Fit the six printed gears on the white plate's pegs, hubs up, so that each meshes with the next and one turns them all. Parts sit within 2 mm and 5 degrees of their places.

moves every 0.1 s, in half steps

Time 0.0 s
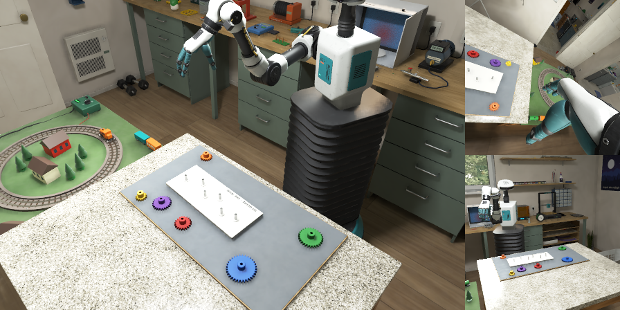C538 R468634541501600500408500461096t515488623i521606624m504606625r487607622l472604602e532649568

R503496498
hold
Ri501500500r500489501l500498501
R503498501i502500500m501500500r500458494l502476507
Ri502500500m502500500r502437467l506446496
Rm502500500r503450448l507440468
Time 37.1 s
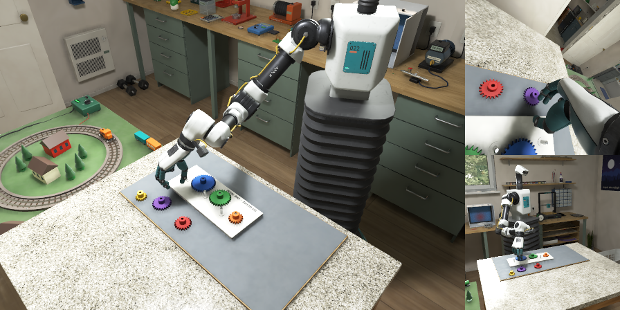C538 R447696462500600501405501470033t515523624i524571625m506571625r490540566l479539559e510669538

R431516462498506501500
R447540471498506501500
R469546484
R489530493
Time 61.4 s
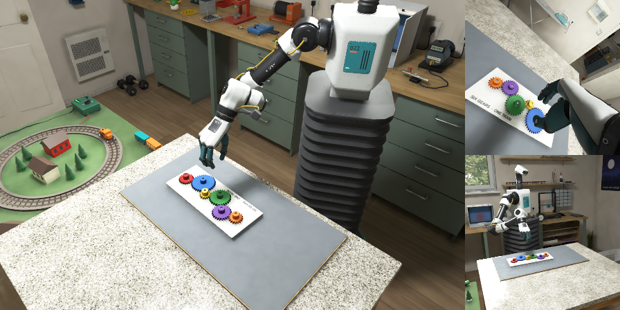C538 R484678467499600501429500429033t515523624i524571625m506571625r490540566l479539560e506667556

hold
hold
hold
hold
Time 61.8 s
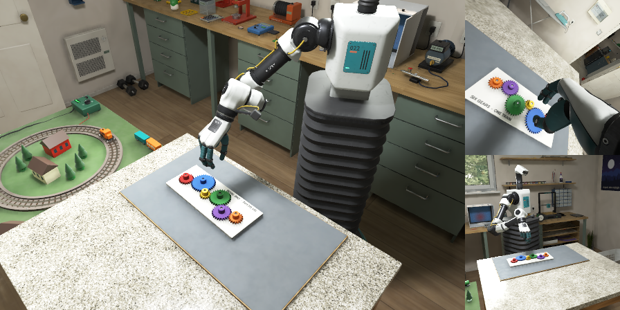C538 R484678467499600501429500429033t515523624i524571625m506571625r490540566l479539560e506667556

done
